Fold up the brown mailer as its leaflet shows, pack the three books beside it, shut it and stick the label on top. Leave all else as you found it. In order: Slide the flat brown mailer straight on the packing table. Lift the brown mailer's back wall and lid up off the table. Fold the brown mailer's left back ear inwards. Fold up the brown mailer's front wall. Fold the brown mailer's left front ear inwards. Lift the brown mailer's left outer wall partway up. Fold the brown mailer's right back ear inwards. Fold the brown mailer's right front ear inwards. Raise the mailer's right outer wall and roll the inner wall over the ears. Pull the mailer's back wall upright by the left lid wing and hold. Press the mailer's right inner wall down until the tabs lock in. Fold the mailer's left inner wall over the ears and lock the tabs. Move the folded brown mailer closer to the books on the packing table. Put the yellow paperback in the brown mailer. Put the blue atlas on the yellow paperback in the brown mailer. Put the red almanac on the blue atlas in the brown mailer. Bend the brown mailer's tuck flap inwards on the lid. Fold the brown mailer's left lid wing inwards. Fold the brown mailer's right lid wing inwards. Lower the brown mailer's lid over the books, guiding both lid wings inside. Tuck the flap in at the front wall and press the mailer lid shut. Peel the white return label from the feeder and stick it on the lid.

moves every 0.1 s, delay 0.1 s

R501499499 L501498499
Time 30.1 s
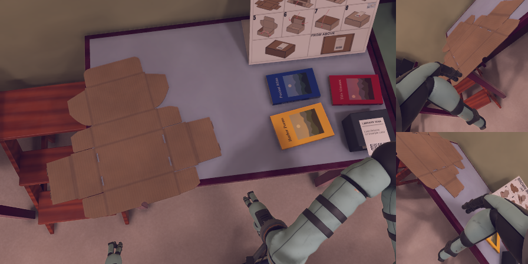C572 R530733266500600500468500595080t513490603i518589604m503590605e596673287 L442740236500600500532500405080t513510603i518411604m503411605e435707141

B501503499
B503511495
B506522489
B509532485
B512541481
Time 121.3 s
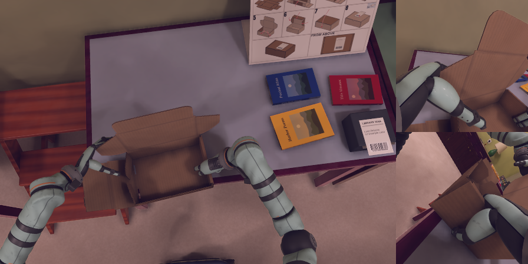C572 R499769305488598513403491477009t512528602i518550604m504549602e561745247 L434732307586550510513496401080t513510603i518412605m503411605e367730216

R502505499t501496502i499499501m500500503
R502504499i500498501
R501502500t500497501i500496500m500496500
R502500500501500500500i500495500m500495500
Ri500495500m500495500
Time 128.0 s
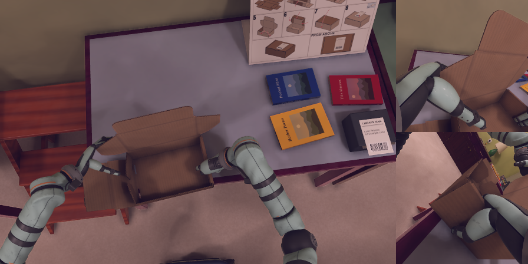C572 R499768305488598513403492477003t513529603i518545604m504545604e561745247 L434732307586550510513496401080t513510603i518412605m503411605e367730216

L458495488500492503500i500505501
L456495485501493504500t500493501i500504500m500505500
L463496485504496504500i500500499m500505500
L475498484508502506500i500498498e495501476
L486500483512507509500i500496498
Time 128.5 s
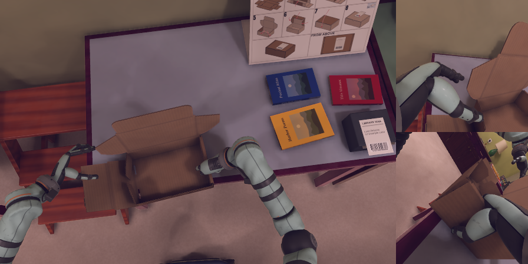C572 R499768305488598513403492477003t513529603i518545604m504546604e561745246 L416730302582554519523500403071t513502604i517421607m503416605e359724203

L491500483514508509500t500493501i500497499
L491500483514508509500t499500500i500494498
L490501483513509509500t500501500i500497498
L491501482513509509500i500497498
L491501482514508509500i501497498
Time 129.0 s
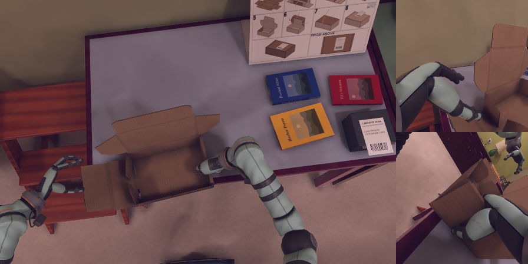C572 R499768305488598513403492477003t513529603i518545604m504546604e561745247 L409732293575562522506527404068t513500605i517420607m503419605e360729192

L491501482514509509500i501497498
L490501482513509510500i501496498
L490503483513508509500t500497500i500494498m500502500
L491512484511507507500t500486501i500501500m500505500
L491523485507505505500t501476500i499509501m500509500
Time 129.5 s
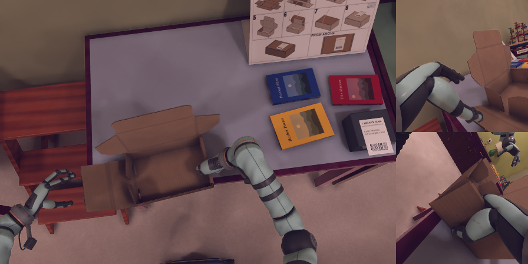C572 R499768305488598513403492477003t513529603i518545604m504546604e561745247 L403733283567568528485550415069t513501605i518420607m503419605e365736182

L491535486t500504499i500494498m500499500
L492544487501501501500i500492498m500496500
L500545492i501490497
L511538498500501501500i500495498
L525512504500503503500i500496498
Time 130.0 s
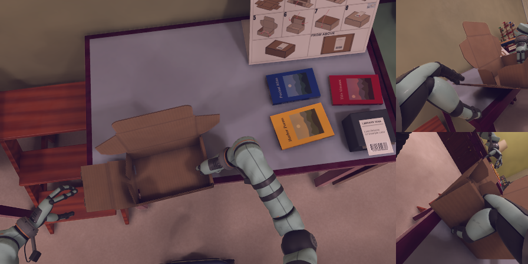C572 R499768305488598513403492477003t513529603i518545604m504546604e561745247 L399754277566569530479555419066t513499605i517421607m503420605e375747175

L536484509501505505500t500501500i500496498e498501515
L540470511502508507500i501497498e490495524
Rt504530484i498481490m500491496e496502499 L539466511502511508500i501497497e485489531
L535470511503512509500
R500500499 L532476511503513509500i501496496
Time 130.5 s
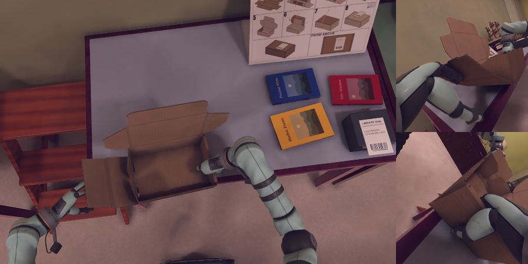C572 R499768305488598513403491477003t513529603i518544604m504545604e561746246 L416749282562575524464554424069t513502604i517422607m503420605e373747185

L532483511503515510500i502492497
L530488511504515511500
L530494513504514510500i501497500
L530500514504514510500
L529505514504515511500
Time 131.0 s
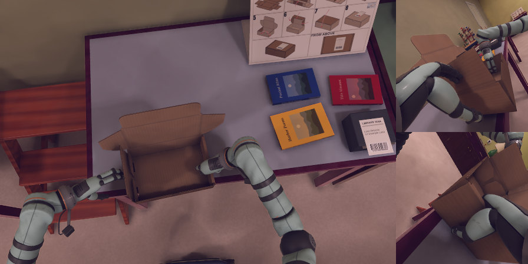C572 R499768305488598513403491477003t513529603i518545605m503545605e560746246 L433741288551585513435548441071t513502604i518418604m503420605e370740206

L527508513504515511500i500499501
L522510511503514511500i500499501
L516513509503514511500i500501501
L511516507504514511500i500503500m500498500e515499523
L508518506504513510500i499502500
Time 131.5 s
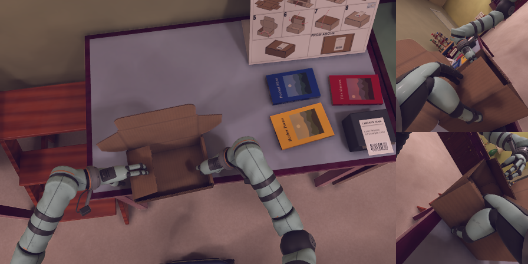C572 R499768305489598513403492477003t513529603i518545605m503545605e560746246 L445747295535593507413536466070t513502604i518417605m503421605e377736225

L505511503502508506500m500498500
hold
L500499499500500501500m500499501
hold
hold
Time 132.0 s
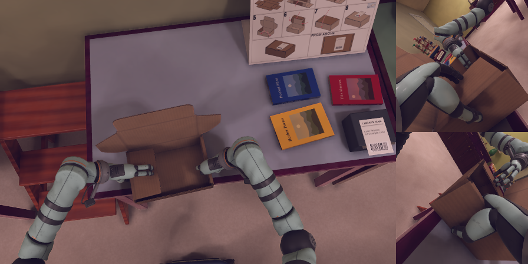C572 R499768305489598513403492478003t513529603i518545605m503545605e561746246 L447753297527596506406528478071t513502604i517419605m503419605e380736230

hold
L502508500501501505500t500494500i500507500m500504500
L503516500502502510500
L501516500502501511500t500494500i500506500m500505499
L499513499502500509500t500494501i500507501m500505500
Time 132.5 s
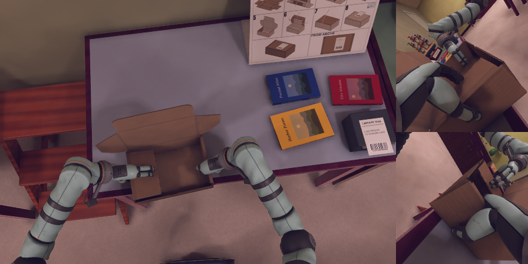C572 R499768305489599513403492478003t513529603i518545605m503545605e561746246 L447756297520598507404521480063t513498604i517423605m503421605e381736230

L498510498502499506500t500494500i500501500m500505500
L498507498501499504500t500495500m500505500
L498506498501500503500i500499500m500505500
L498506499t500496500m500500501
L497505499501500501500t500496500m500499500
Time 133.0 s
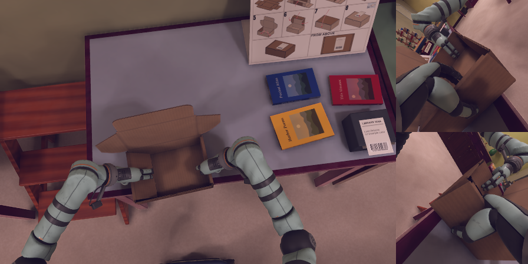C572 R499768305489599513403492478003t513529603i518545605m503545605e560746246 L446762297510599510403512480053t513491604i517425605m503426605e381737230

L497503498502500501500t500496500
L497503498502500501500t500496500
L497503498501500501500
Rt503530485m501491495 L497502498501500501500t500497500
L497501499501500501500t500497500
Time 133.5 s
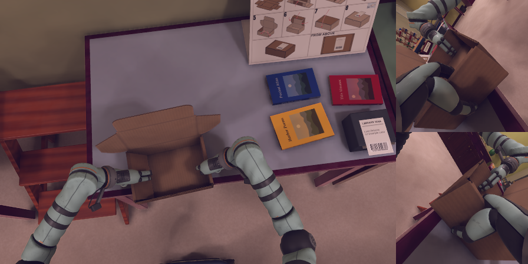C572 R499768305489599513403492478003t513529603i518545605m503545605e560746246 L443765296509599513403511481048t513486604i517425605m503425605e380738228

L497501499501500501500t500497500
L497501498501500501500t500497500
L497501498501500501500t500497500
L497501498501500501500
L497500498501500501500t500497500
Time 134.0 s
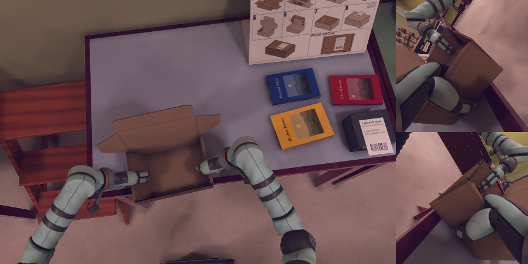C572 R499768305489599513403492478003t513529603i518545605m503545605e560746246 L442766296507599515402510481044t513482605i517425605m503425605e379738226

L497500499502500501500
L497499499t499497500
L498499499501499501500
L499499499t500498500
Lt500497500
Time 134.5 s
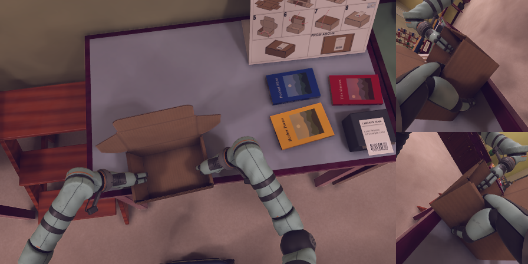C572 R499768305489599513403492478003t513529603i518545605m503545605e560746246 L440766295506598517402509480041t513478605i517424605m503425605e378739224

L500499499
Lt500497500
hold
Lt500498500
Lt500498500
hold
Lt500497500
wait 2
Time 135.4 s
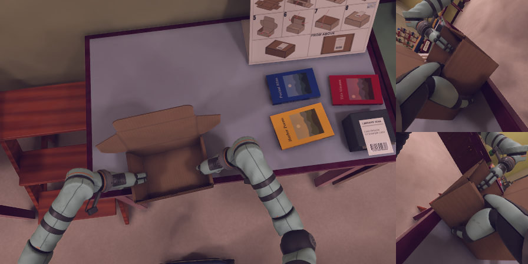C572 R499768305489598513403492478003t513529603i518545605m503545605e560746246 L440766295506598517402509480035t513473604i517424605m503425605e378739224

Lt500497500
hold
Lt500497500
Lt500497500
hold
Lt500499500
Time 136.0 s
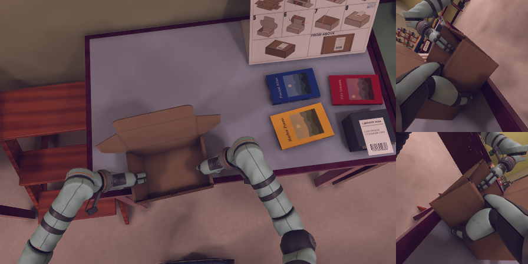C572 R499768305489598513403492478003t513529603i518545605m503545605e560746246 L440766295506598517402509480031t513468605i517424605m503425605e378739224

Lt500493497i500508500m500504500
Rt502530484 L500498499t502482491i500516499m500508499
Lt504472484i500524498m500512499
Lt504474484i500522497m500511498
Lt503474484i499522496m500511498
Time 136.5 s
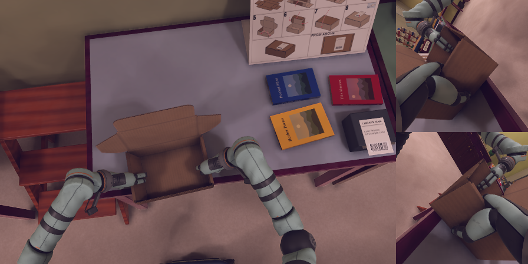C572 R499768305489598513403492478003t513529603i518545605m503545605e561746246 L440766295506598517402509480022t514463603i518429605m503429605e378738224

hold
hold
Lt504474485i500520497
hold
hold
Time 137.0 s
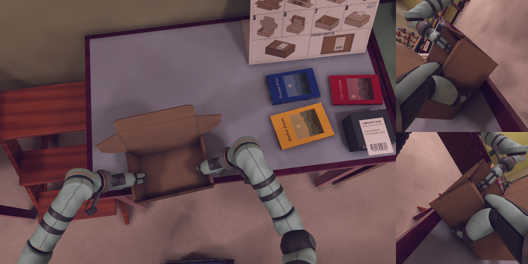C572 R499768305489598513403492478003t513529603i518545605m503545605e561746246 L439766295506598517402509480018t513462602i517432605m503432604e378738224

L500499499
L499499499
L498498499
L498498499t504473484i499520496m500509498
L498499499
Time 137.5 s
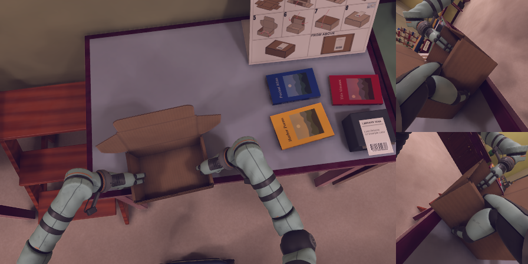C572 R499768305489598513403492478003t512529603i518545605m503545605e561746246 L439766295506598517402509480016t514461602i518433605m503433604e378738224

L497499499
hold
hold
Lt503475485
hold
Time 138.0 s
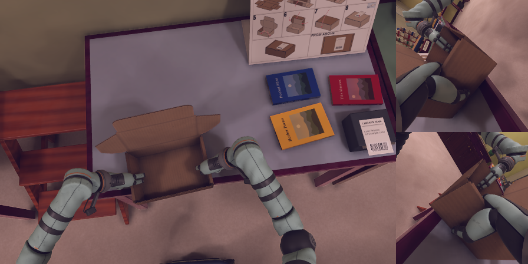C572 R499768305489598513403492478003t512529603i518545605m503546605e560746246 L439766295505598517402509480014t514460602i517433605m503433604e377738224

L498498499
L497498499
L496498499
L495498499
L495499499
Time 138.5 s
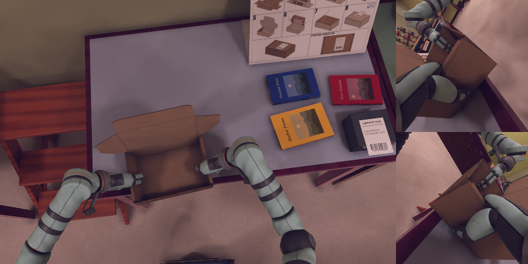C572 R498768305489598513403492478003t512530603i518545605m503546605e560746246 L438766295505598517402509480014t513459602i517432605m503432604e377738223

L494499499
Lt503477486i500521495m501510498
Rt503528485i498479489m501489494
hold
Lt502479487
L496498499
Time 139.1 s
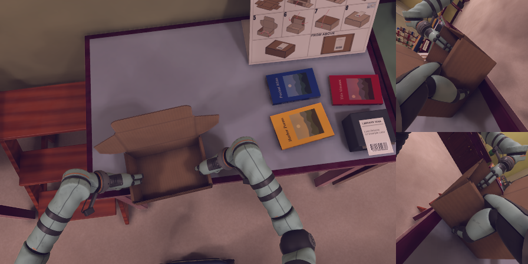C572 R498768305489599513403492478003t512530603i518546605m504546605e560746247 L437766295505598517402508480013t514458602i518432605m504432605e377738223

hold
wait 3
L498498500t501489495i500511499m500505499
L500498501t500501500i500500501m500500501
L502498501i500499500m500499500
L503498500t500501500i500499500m500498500
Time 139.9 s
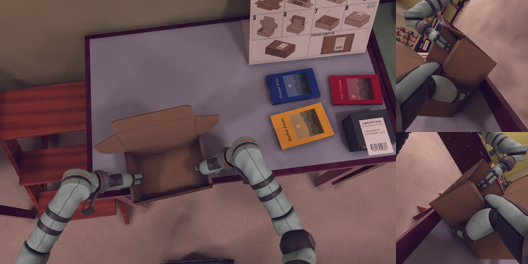C572 R498768305489599513403492478003t513530603i518546605m505546605e560746246 L437766295505598517402508480016t514459603i518431606m504431605e377738223

L503499500m500499499
L503499500
L503498500t500499499m500501500
L503498500m500502500
L503499500m500504500
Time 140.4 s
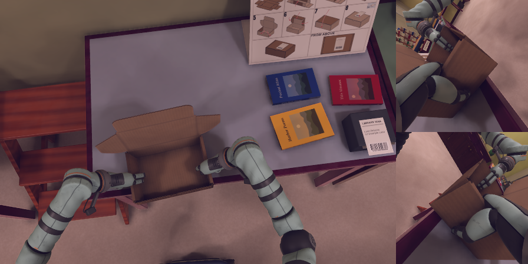C572 R499768305489598513403492478003t513529603i518545605m505546605e560746246 L438766295505598517402509480018t514461603i518430605m504430605e377738224

L504499500i500501500m500504500
Lt500497499i500503500m500505500
L503498500t500495498i500504500m500505500
L504498500i500504500
Lt501493498i500504500m500504500
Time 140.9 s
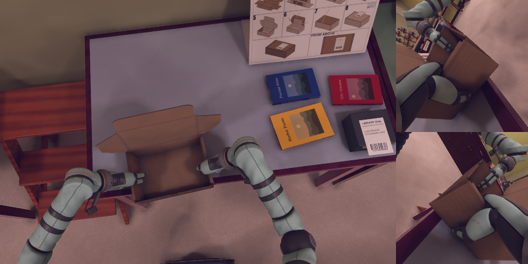C572 R499768305489598513403492478003t513529603i518544605m505545605e561746246 L440766296505598517402509480016t513464603i518433605m504436605e378738224

Rt504530484i498481489m499491495 L504498499t501492497i500505500
L504498500i500505500
Lt501490496m500503499
Lt501488495i500504499
Lt501487494
Lt502486494i500504499
Lt502485493
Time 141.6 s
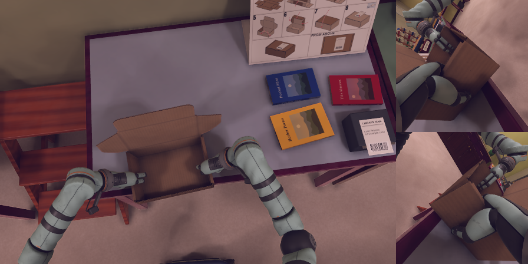C572 R499768305489598513403492478003t513528603i518544604m502545604e561746246 L440766296505598517402509480014t513465603i518438605m504438605e378738225

Lt502484493i500505499
hold
Lt502483492
Lt502482492i499506499
Lt502481492m500503499
Lt502480491i499507499
Lt503480491
Lt503479490i500508499
hold
Lt503478489i500509499
Lt504478489
Lt504477488i500510499m500504499
hold
Lt504476487i500511498
hold
Lt504475486i500511497
Rt503531484m502491495 Lt504474486i500512497
Lt504474485m500505499
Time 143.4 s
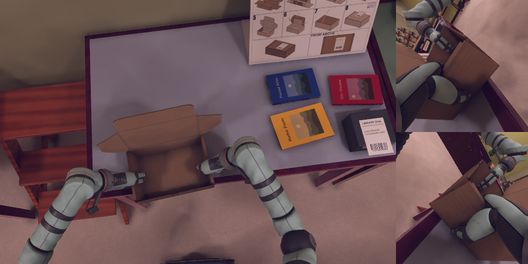C572 R499768305489598513403492478003t513528603i518544604m502544604e561746246 L440766296505598517402509480013t513464603i518438606m504438605e378738225

Lt504474485
L503498499t504473485i499512497
Lt504473484
hold
Lt505473483
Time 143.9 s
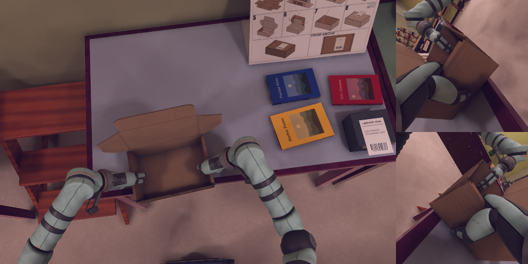C572 R499769305489598513403492478003t513528603i518544604m502544604e561746246 L440766296505598517402509480011t513462603i518439605m504439605e378738225

Lm500503499
Li500512497
hold
hold
Li499512497
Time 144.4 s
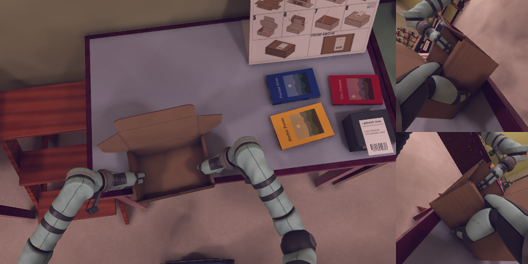C572 R499769305489598513403492478003t513528603i518544604m502544604e561746246 L440766296505598517402509480010t513462603i518440605m504439605e378738225

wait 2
Lt504474484i499513497
Lm500502499
Lt502487494i500509498m500502500
Lt502485492i500512497m500505499
Lt504476486i500519494m500509498
Lt505472482i500520493m500510497
Rt502531484 Lt505471482
Lt505471482i499514495
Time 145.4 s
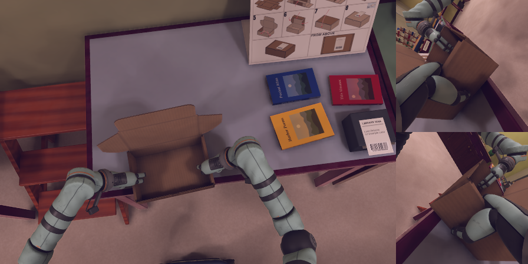C572 R499768305489598513403492478003t513528603i518543604m502544604e561746246 L440766296505598517402509480004t513462603i518446604m504445603e378738225

hold
hold
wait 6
L502498500500501498500
hold
L502498499501500498500
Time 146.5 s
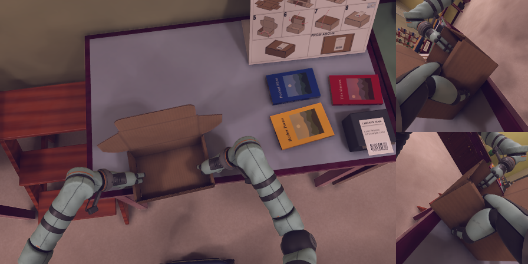C572 R499769305489598513403492478003t512528603i518543604m502544604e561746246 L440766296506598517402509481003t513462603i517446604m504445603e378738225

L502498499501500498500
hold
L502498499501500498500e505505499
hold
L502498500501500498500
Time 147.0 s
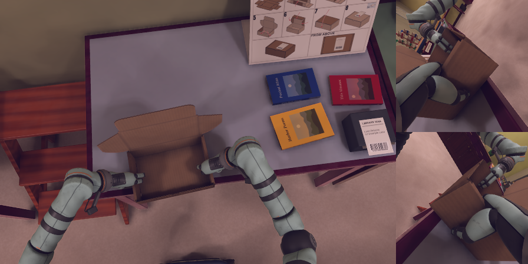C572 R499768305489598513403492478003t512528603i518543604m502544604e561746246 L440766296509598518403512481004t513462603i517446604m504445603e379739224

L502498500501501497500
hold
L502498499500500499500
hold
hold
L503499500
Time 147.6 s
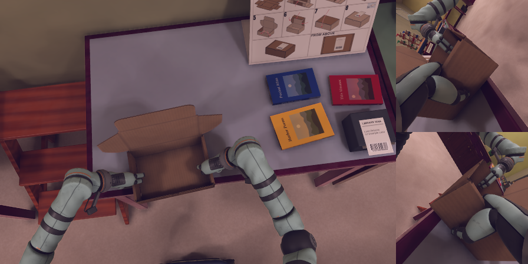C572 R499769305489598513403492478003t512528603i518543604m502544604e561746246 L440766296510598518403513481004t513462603i517446604m504445603e379740223

L503500500500500500500
L503501499500500501500
Rt502532483m502491495 L503502499
L503503499500500501500
L503504499
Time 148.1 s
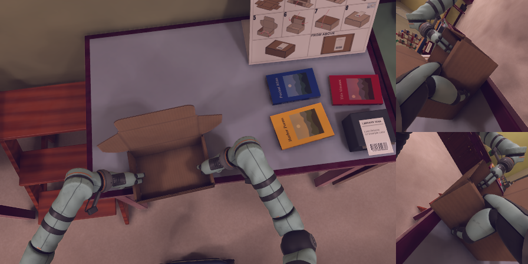C572 R499769305489598513403492478003t512528603i518543604m502544604e561746246 L440767296509598518403512481003t512461603i517446604m504445603e379740223

L503505500500500501500
L503507500500500502500
L503508499t505473483i500516494m500506498
L503509500499501502500
hold
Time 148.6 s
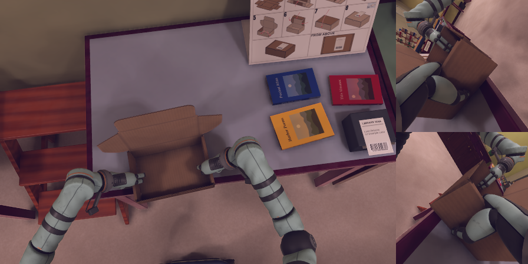C572 R499768305489598513403492478003t512528603i518543604m502544604e561746246 L440767296507598517403510480003t512461603i517446604m503445603e379740224

L503509499500500501500
hold
hold
L503505500
L503502500
hold
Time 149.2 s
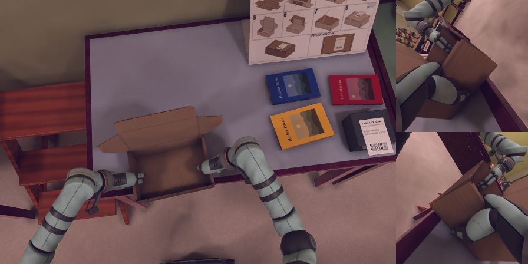C572 R499769305489598513403492478003t512528603i518543604m502544604e561746246 L440767296506598517402510480003t512461603i517446604m503445603e379739225

hold
R498490500 L499491502500501501500
R495480502500501501500 L494480506500502501500
R484476507501503501500 L484475516500504500500
R476478511501505500500 L475478522500505500500
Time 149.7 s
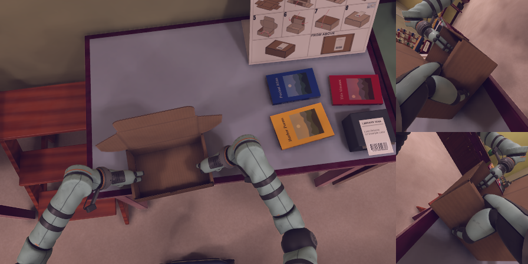C572 R498765306489599513403492479003t512528603i518544604m502544604e561744248 L439763297506598517402509482003t512461602i517445604m503444604e378736226

R482486507 L482486516
R494494502500501501500 L494495505501501500500
hold
R501498498 L502498499
hold
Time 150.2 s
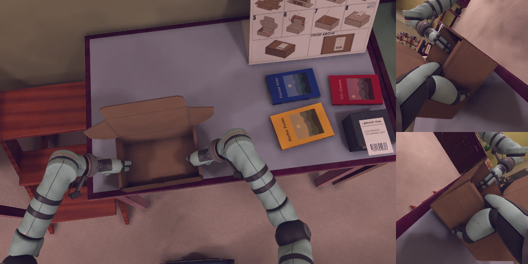C572 R492759309489598514402492483003t512528603i518544604m502544604e557741252 L432758304507598517401509487003t512461602i517445604m503444604e377731231

B505495499
B515487498
B525479498
Lt504474484i500518493 B533472497
B540466495
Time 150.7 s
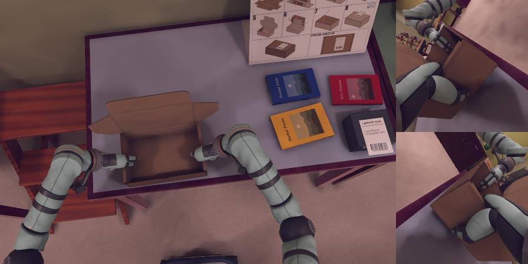C572 R496759314490598514402492484003t512528603i518544604m502544604e562741258 L436757310507598518401509487003t512461602i517445604m503444604e382731238

B544462495
B546461495
B545462495
B541464495
B536469496
